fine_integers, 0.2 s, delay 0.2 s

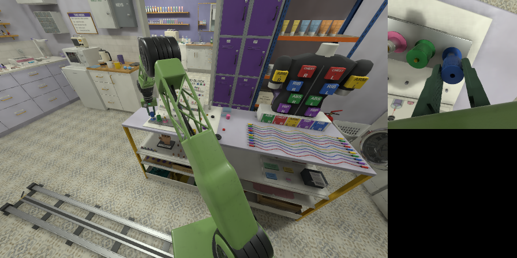R 947 259 916, 1 0 -100, 2 100 0, 31. Base. Head -16 40. Camera 22 172 1495, 74 -21 -64, -27 -96 0
94739,25867,91612,359,31359,52,3121,0,0,0,-2729,6967

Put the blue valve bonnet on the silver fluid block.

94778,25840,91390,360,31359,51,2795,5,10,2,-2740,6968
